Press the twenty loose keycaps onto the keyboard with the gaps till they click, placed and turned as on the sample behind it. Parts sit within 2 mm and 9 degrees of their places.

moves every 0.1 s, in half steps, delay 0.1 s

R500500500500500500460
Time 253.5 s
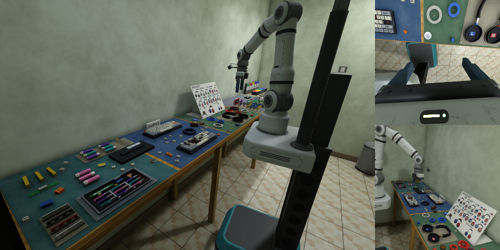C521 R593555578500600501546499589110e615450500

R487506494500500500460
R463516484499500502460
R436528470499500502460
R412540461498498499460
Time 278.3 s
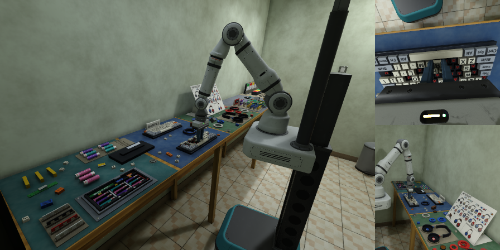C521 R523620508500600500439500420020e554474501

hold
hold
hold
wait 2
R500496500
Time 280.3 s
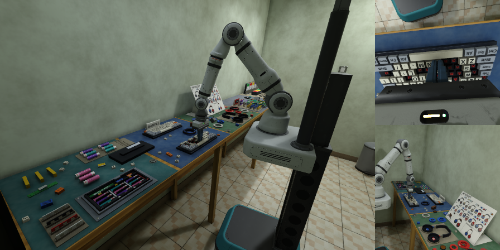C521 R523620508500600501439500421002e554474501

hold
R502496501498502499523
R508472507498506499500
R532452533499520502500
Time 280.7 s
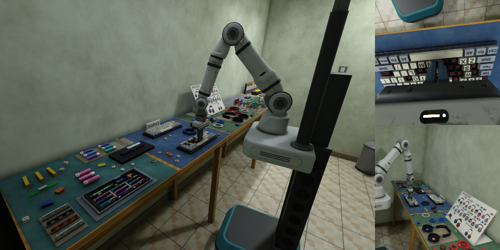C521 R523620508500600500439501421004e555474501

R561448561499534502500
R578468581500544500500
R584490589501550498500
R590500592501552498500
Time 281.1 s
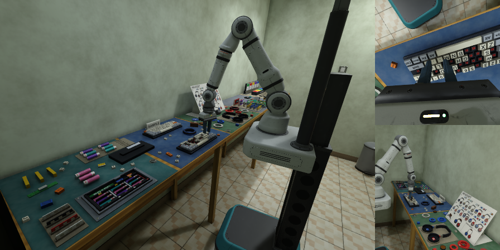C521 R536611521500600500420500440025e567466507

R592502593500552500500
R584512586500550500500
R572526573501546498500
R544538547501532498500
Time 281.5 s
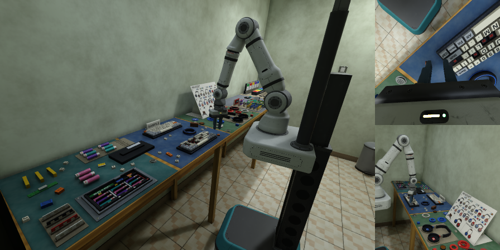C521 R553612538499600499405499469025e576465520

R520540520501518498500
R506526505
hold
hold
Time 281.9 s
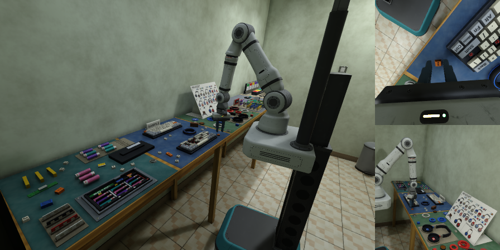C521 R559619544500600500401500484025e575470529

hold
R497518513
R495534524
R496540523
